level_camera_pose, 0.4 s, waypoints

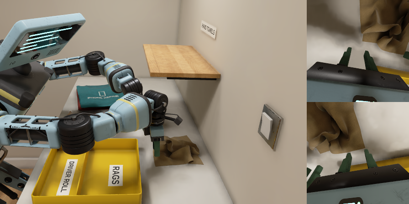R 44 600 917, 8 100 2, 10 1 -99, 39. L 0 607 1082, 32 95 4, 11 1 -99, 39. Base. Camera 661, 2 40 92, 100 -5 0
R511650479508600502510501401039 L500652521532595504511501401039 B500500500

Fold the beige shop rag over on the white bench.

R513661481502600501510501401039 L503654520529596504511501401039
